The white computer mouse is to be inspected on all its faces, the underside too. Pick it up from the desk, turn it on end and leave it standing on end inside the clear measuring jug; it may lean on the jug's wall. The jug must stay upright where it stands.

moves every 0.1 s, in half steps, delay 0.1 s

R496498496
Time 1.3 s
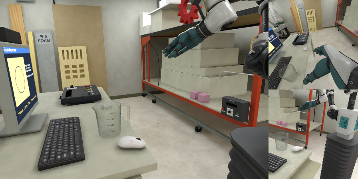C513 R535509427427569500494494600096t515488623i521606624m504606625r487607622l472604602e638453433

Rm500498500
Ri498500500m500481499r500489501l500498501
Ri496500500m500456485r500458494l502476507
Ri495500500m502445462r502437467l506446496
Rm502459456r503450448l507439468
Ri498500500m502483469l505462455
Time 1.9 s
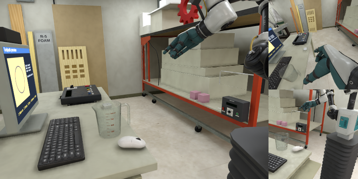C513 R535509427427569500494494600073t515488623i516605624m505547591r489543590l477549597e638453433

Rl501489465
Rm500499494l500500486
Rt500501500i500499500m500500496r500501495l500501494
R497502494494504500500t500512501i500489501
R496512493484508501500t500514501i500488501
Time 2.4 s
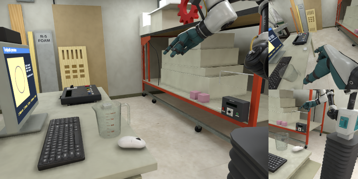C513 R535510427427569499495497600061t515495624i516598625m506544575r490541567l478539560e637453433

R493520490474514501500t500515501i500486501r500500499
R491526490467518500500t500507501m500500499r500500499l500500499
R491528490466520498500t501521500i501477500m500500497r500500497l501500498
R492530488465522500500t500509500i500493500m500500499r500500499l500500499
R494528487466522501500t501519498i501483498m500500498r500500498l500501498
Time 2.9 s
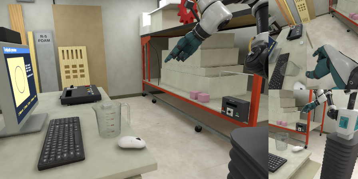C513 R534516425426567492510523597030t516516625i516576626m506544573r490541565l479539559e630454439

R494528487467522500500t499491500i499511500m500500502r500500502l500500501
R492528485466522498500t499489500
R491526487466524498500i499513500
R491526487466524498500
R494528487466524498500
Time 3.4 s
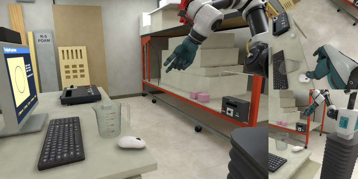C513 R532524423425565488529550582043t515507625i515587625m506544574r490540566l479539560e622458446

R494528487468522497500
R492528485468524497500
R492528485468524497500
R494526484469524498500
R494526484469524498500
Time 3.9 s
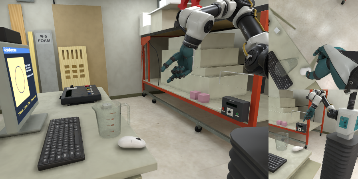C513 R531532420423562485545569556044t515507625i515587625m506544575r490540566l479539560e616466455

R492528483468526497500
R491528484468526497500
R491526484468526497500
R491526484469526498500
R492526483470526497500
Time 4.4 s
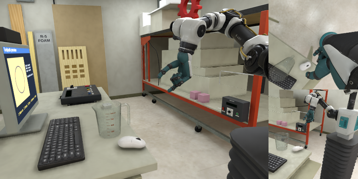C513 R529539417421560486556580522044t515507625i515587625m506544575r490540566l479539560e610479464

R491526481470526497500
R490526480469526496500
R488526481469526496500
R488528481470528497500
R488528481470528497500
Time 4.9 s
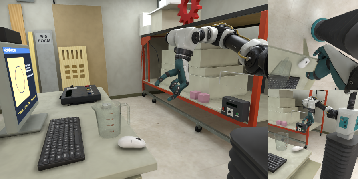C513 R527548413420559490560578482044t515507625i515587625m506544575r490540566l479539560e606494470

R487526479470528497500
R486526478472528496500
R486526478471528494500
R484526477472528496500e484610506
R480524475470528497500e490578501
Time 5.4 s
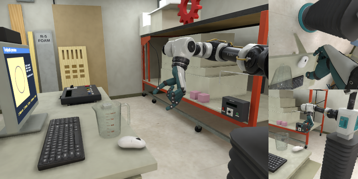C513 R524555409420560494555568451044t515507625i515587625m506544575r490540566l479539560e602516473

R480524478472528496500e497524500
R481524476472528493500
R481526476472528493500e499558496
R480526475472530493500e491594490
R477524475472530493500
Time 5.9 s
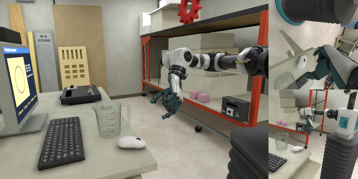C513 R520562405422563499541549423044t515507625i515587625m506544575r490540566l479539560e601529472

R477524475472530493500
R476524476474530492500
R479526476475530490500
R477524475475530490500
R477524475477530489500
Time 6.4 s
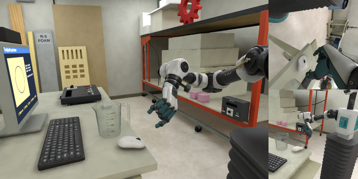C513 R514570399428570504518524405044t515507625i515587625m506544575r490540566l479539560e598553464

R476524476477530486500
R476524476477530486500
R477524478479530486500
R480522478481530485500
R483518481484524488500
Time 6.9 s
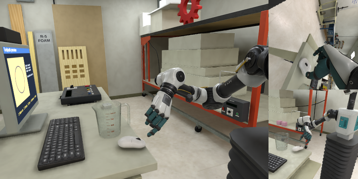C513 R509576395439579507496506400044t515507625i515587625m506544575r490540566l479539560e594570453

R485514484488520489500
R491508490493512493500
hold
hold
hold
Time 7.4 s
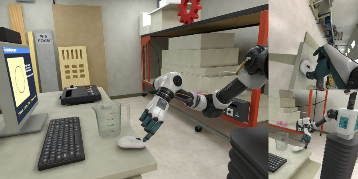C513 R507579393444582508487500401044t515507625i515587625m506544575r490540566l479539560e592575448

hold
R500496497
R502494496
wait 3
R493510501
R484524503499500501500
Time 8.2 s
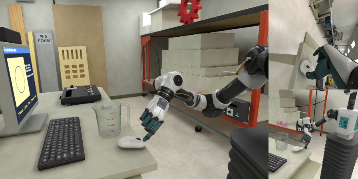C513 R507579393443582508487500401044t515507625i515587625m506544575r490540566l479539560e592575448

R478538506
R476542506
R479536503
R484524501
R494510500
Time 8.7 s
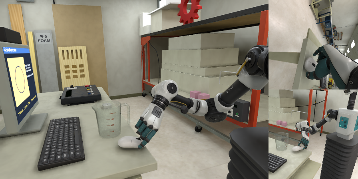C513 R502588394443582507487499401044t515507625i515587625m506544575r490540566l479539560e593580443

hold
hold
hold
R497500497499498501500t500505500i500495500
R497502497
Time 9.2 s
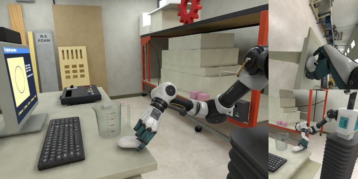C513 R501590395443582506488499401041t515509625i515585625m506544575r490540566l479539560e593580443

R499502499i500495500
R499500499t501503500i500495500
Rt500503500i500495500
Rt500503500i500495500
R500498497t500503500i500495500
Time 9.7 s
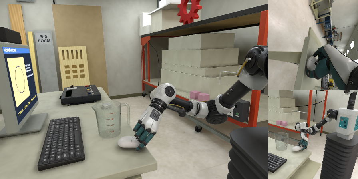C513 R501590395443582506488499401033t515513625i515577625m506544575r490540566l479539560e593580442

Rt501500500i500499500
Rt500503500i500497500m500500498r500500498l500500499
Rm500500497r500500497l500500498
Rt500505500i500496500m500500497l501500497
Rm500500497r500500497
Ri500495499m500500497l500501498
R499494499r500501498
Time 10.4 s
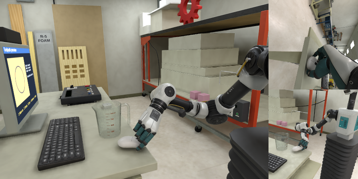C513 R501590395443582506488499401032t515514625i515577626m506544570r490540563l479539557e593581442

R497486500
R493474501
R489466499501502499500
R486464499
R487470498
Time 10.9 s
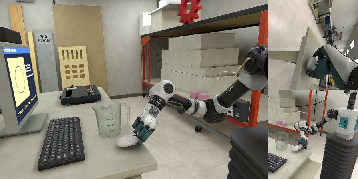C513 R499585395443582507487499401032t515513625i515576625m506544569r490541561l478540556e589579442

R490478498
hold
hold
hold
R501496499503500500500t500509499i501492500m500500499r500500499l500500499
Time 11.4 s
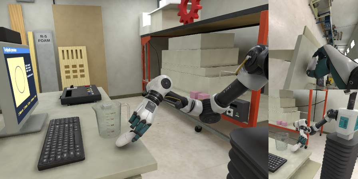C513 R497582395443582507487499401032t515513625i515576625m506544569r490541561l478540556e586579442

R501492499501500499500t500511498i501490499m500500497r499500497l500501498
R501480499500504494500t500512498l501501498
R500468500498508489500t501510499i501491499m500500497r500501497l501501498
R499446501492512483500t500504500i500496500m500501497l500501498
R496430501488518478500t500500501i500499500m500501499r500501499l500500499
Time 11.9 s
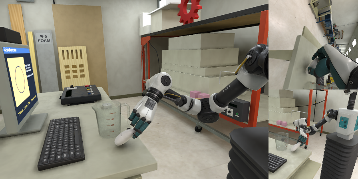C513 R498578396448585508484500401013t516526623i516565624m506544565r490542558l479541553e581577442

R494414503486522475500t500500501i500499500m500500501r500500501l500500501
R493410501484524474500t500502500i500498500m500500502l501499501
R490410504483524475500t500500501i499503501m500499504r500499503l501499503
R493440501489516485500t499504500i499499501m500499509r500498508l500498507
hold
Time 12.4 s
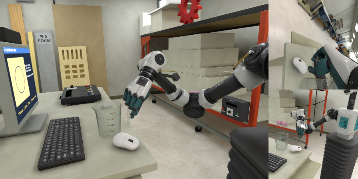C513 R496557397469595504463492407013t515527624i515566625m506543569r490541562l479540556e564568440

R503496497t500505500i500495500
R503496497t500504500i500495500
R503496497500500500500t500504500i500495500
Rt500504500i501495500
Rt500504500i501494500
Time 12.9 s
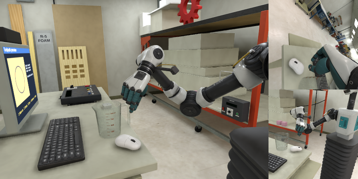C513 R496556397470595504463492408002t515534624i516558626m506543574r490540566l478539560e564568440

Rt500504500i501495500
Rt500504500i500494500
Rt500496500i500501500
R503504495503502503500t500483500i499519500
R505514493507502505500t500471500i499531500
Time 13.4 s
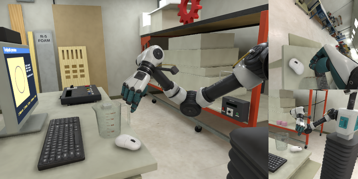C513 R496556397470595504463492408000t515535624i516554626m506543574r490540566l478539560e564568440

R506524489508504506500t500475500i499529500
R509530486510506508500
R511534485511506509500i500506499
R511534485512506511500
R509534484512506511500
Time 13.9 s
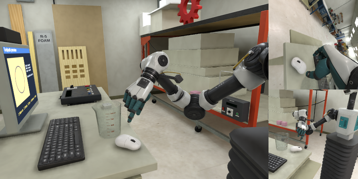C513 R498565395463592514459497409043t515507624i515586625m506543574r490540566l478539560e570574438

R511534485511506509500
R509534486511506509500
R508536488512506508500
R506536486512506508500
R506534486511506509500
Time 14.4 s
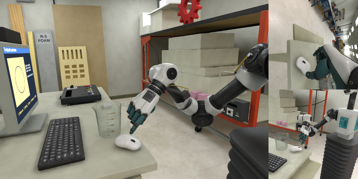C513 R499575392457587526454503411043t515507624i515586625m506543574r490540566l478539560e577581433

R503532489511504509500
R502528493510504508500
R500520494507504505500
R500514497504502504500
R500508497
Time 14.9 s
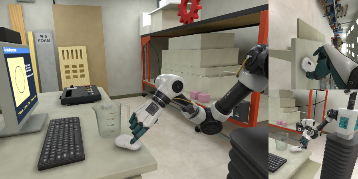C513 R500581391454582533450507413043t515507624i515586625m506543574r490540566l478539560e583587429

R500502497501500501500
hold
hold
R493512501
R488526505
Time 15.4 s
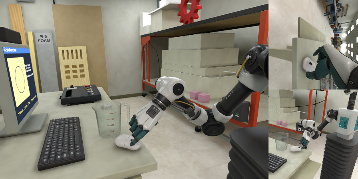C513 R499583391453582533450507413043t515507624i515586625m506543574r490540566l478539560e584587428

R487532506
R490524504
R493512501
hold
hold
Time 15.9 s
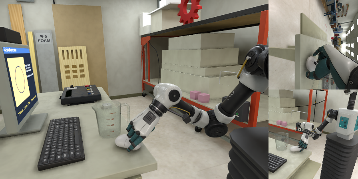C513 R496589393453582533450507413043t515507624i515586625m506543574r490540566l478539560e586589428

hold
R500498497501502499500t500506500i500494500
R499502499
Ri500494500
Rt500503500i500495500
R501498499t500503500i500495500
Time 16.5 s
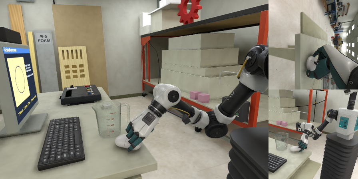C513 R496589393454582534450508414034t515513624i515579625m506543574r490540566l478539560e586589427

Rt500503500i500495500
Rt500501500i500499500
R500498497t501503500i500497500m500500498r500500498l501500498
Rm500500497r500500497l501500497
Rt501505500i500496500m500500497r500500497
Ri500496500m500500497r500500497l500500498
